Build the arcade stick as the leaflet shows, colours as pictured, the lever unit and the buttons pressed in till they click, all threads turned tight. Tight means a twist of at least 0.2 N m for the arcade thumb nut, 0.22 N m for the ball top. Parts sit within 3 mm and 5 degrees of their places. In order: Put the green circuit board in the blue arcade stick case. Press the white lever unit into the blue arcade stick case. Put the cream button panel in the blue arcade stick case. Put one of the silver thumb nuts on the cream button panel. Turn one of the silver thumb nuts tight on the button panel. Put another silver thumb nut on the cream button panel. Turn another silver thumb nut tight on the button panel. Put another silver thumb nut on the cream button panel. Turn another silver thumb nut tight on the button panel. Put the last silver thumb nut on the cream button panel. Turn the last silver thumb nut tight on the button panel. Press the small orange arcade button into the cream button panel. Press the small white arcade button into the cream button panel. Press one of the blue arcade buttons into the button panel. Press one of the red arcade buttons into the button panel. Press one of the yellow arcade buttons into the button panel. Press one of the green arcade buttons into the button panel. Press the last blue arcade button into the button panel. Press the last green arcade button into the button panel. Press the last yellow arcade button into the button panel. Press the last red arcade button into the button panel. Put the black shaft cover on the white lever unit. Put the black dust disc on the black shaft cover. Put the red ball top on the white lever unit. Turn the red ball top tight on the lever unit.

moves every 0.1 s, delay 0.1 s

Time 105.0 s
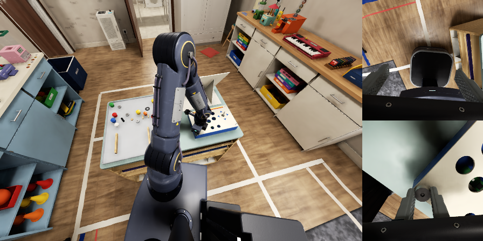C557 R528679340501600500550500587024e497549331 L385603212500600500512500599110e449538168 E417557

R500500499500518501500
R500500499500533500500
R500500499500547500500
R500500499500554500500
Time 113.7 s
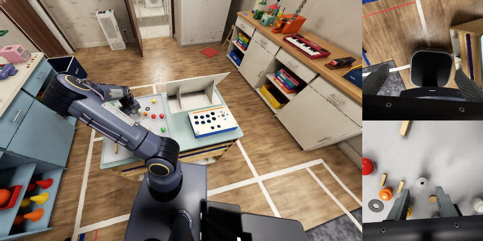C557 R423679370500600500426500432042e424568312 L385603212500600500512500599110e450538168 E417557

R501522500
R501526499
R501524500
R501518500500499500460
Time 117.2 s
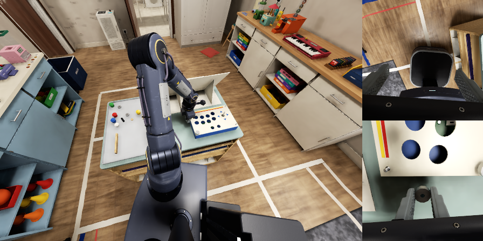C557 R515676363500600500535500406024e479552337 L385603212500600500512500599110e449538168 E417557

R554494495500480499500
R553494495500480500500
R553494495500481500500
R553494495500481500500
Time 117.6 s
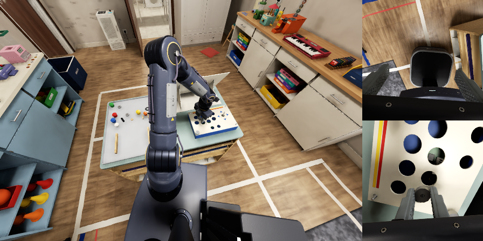C557 R537674361500600500560500420024e488556341 L385603212500600500512500599110e449538168 E417557

R553494495501480500500
R552494496501480499500
R553494495500481499500
R553494495500481500500
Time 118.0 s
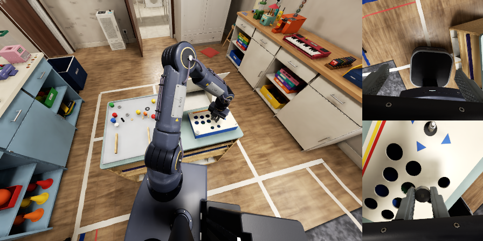C557 R559672360500600500580500440024e500561345 L385603212500600500512500599110e449538168 E417557

R554494495500480500500
R551494496501481499500
R550494495500481499500e532520501
R546495496500483500500e527524504
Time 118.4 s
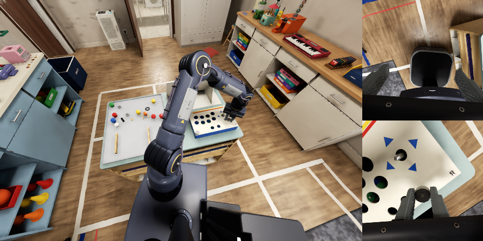C557 R580670358500600500593500464024e514568346 L385603212500600500512500599110e449538168 E417557

R534496497500488500500e520520503
R521497498501492499500e513511500
R510498498
hold
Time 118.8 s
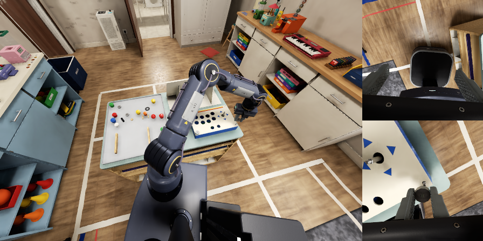C557 R593669357500600500598500480024e523576347 L385603212500600500512500599110e449538168 E417557

R500499500500500500500
hold
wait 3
R499499499
hold
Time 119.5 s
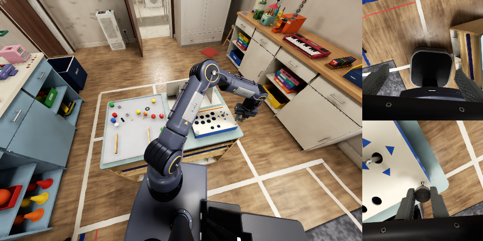C557 R593669357500600500598500481024e523576347 L385603212500600500512500599110e449538168 E417557

R499499499
hold
hold
R500506497
R500512496e502508504
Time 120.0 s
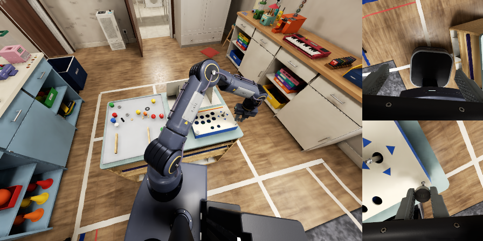C557 R593669357500600500598500481024e523576347 L385603212500600500512500599110e449538168 E417557

R500515497e501512507
R500513498e501512507
R500512498e502510505
R500511499
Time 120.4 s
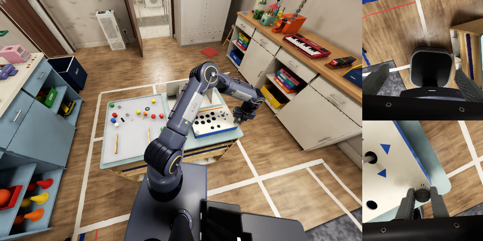C557 R593675356500600500598500481024e524580349 L385603212500600500512500599110e449538168 E417557

R500510499
R500508499
R500505499
hold
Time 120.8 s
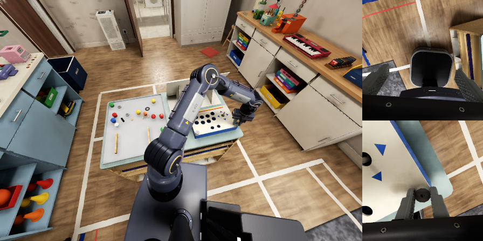C557 R593679356500600500598500481024e524583350 L385603212500600500512500599110e449538168 E417557

hold
R499501499500508501500
R499501499500518501500
R499501499500534500500
R499501499500548500500
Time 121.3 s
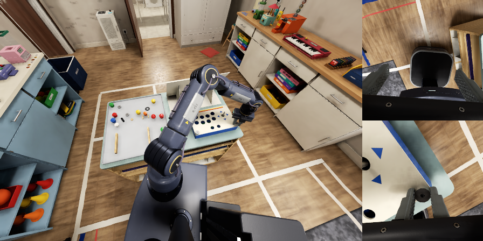C557 R593679356500600500595500469024e525584351 L385603212500600500512500599110e449538168 E417557

R499501499500556501500
R499501499500558501500
R500501499500557500500e495512508
R500501499500557500500
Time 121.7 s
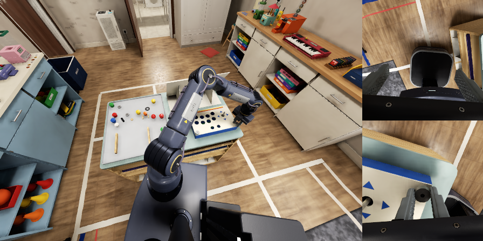C557 R593679356500600500550500413024e523586353 L385603212500600500512500599110e449538168 E417557

R500501499500559500500
R500501498500558500500
R500501498500558500500
R500501498500558500500
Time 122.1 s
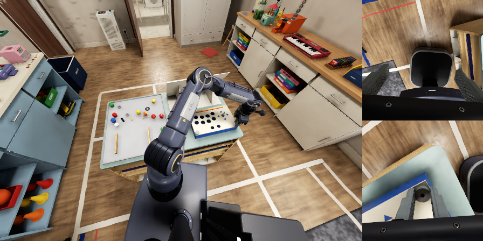C557 R593679356500600500471500404024e521590355 L385603212500600500512500599110e449538168 E417557

R500501498500557500500e497512506
R500501498500558500500
R499501498500558500500
R499501497500558500500
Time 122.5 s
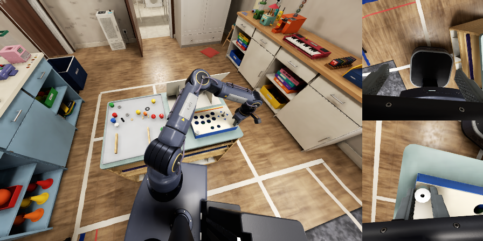C557 R593679356500600500410500456024e520594357 L385603212500600500512500599110e449538168 E417557

R499501497500559501500e498511504
R499500497500557501500
R499500497500557501500
R499500497499558501500
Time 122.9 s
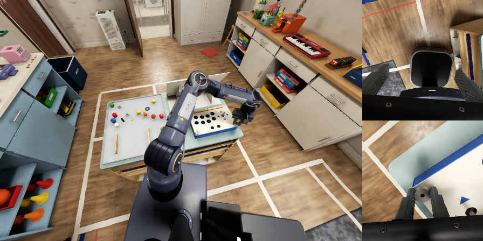C557 R593679356500600501406500535024e519597359 L385603212500600500512500599110e449538168 E417557

R499500497499557501500e498510503
R498501498500554501510
R498500498500537500500
R498500498499517501500
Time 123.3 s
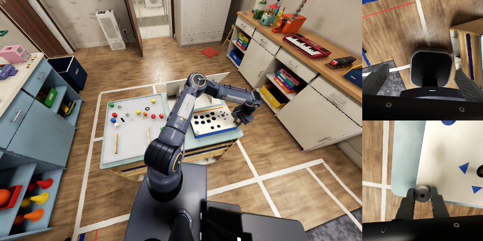C557 R594679356500600501460500592024e518600360 L385602212500600500512500599110e449538168 E417557

hold
R500500499500501500500
hold
R500499499
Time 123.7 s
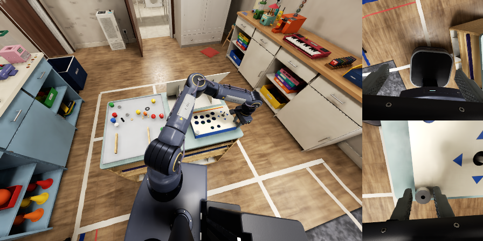C557 R593679356500600500474500597034e518601360 L385602212500600500512500599110e449538168 E417557

hold
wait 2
R500499500500478500500
R500499500500455500500e501496499
R500499499500444500500
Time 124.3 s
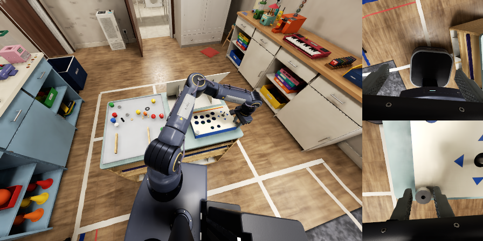C557 R593679356500600500463500593034e518600360 L385602212500600500512500599110e449538168 E417557

R500500498500444500500
R500499499501443500500
R500499499500442500500e502493497
R500499499500443500500
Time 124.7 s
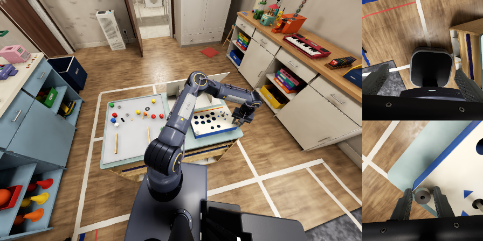C557 R593679356500600500407500538034e519597359 L385603212500600500512500599110e449538168 E417557

R500500499500442500500
R500499499501443500500e502493497
R500499499500442500500
R500499499500442500500
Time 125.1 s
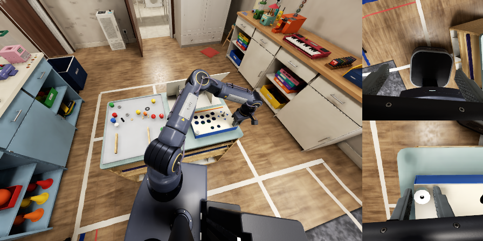C557 R593679356500600500409500459034e520594357 L385603212500600500512500599110e449538168 E417557

R500499500500444500500
R500499499500443500500
R500499499500443500500
R499499499500444500500e503493496
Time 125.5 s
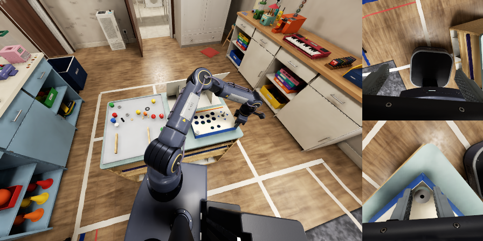C557 R593679356500600500469500405034e521591355 L385603212500600500512500599110e449538168 E417557

R500499499501443500500
R499499499500443500500
R500499499500443500500
R500499499500443500500
